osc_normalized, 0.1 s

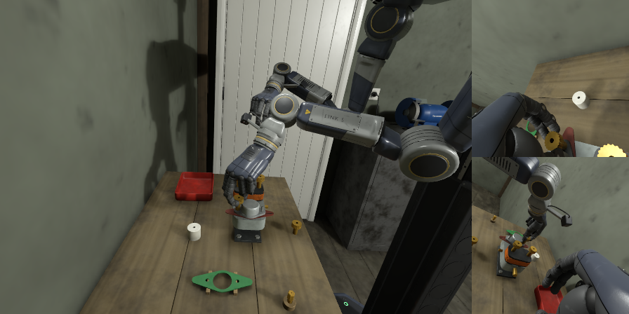R 395 -258 223, 16 26 -95, 48 82 31, 29, tips 15 25 124, 24 69 125, 6 68 125, -10 41 66, -21 39 60. L 488 34 115, 0 -1 -100, -77 -63 0, 17, tips 15 -31 124, 24 -64 125, 6 -64 125, -10 -42 56, -22 -42 51. Base. Camera 534 518 430, -6 -92 -39, -100 4 6

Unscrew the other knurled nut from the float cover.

[0.000, 0.000, 0.000, 0.000, 0.000, 0.000, 0.40, 0.000, 0.000, 0.000, 0.000, 0.000, 0.000, 0.000, 0.000, 0.000, 0.000, 0.000, 0.000, 0.000, 0.000, 0.000, 0.004, 0.001, 0.000, 0.004, -0.003, 0.309, 0.94, 0.000, 0.000, 0.000, 0.000, 0.000, 0.000, 0.000, 0.000, 0.000, 0.000, 0.000, 0.000, 0.000, 0.000, 0.000, 0.000, 0.000, 0.000]
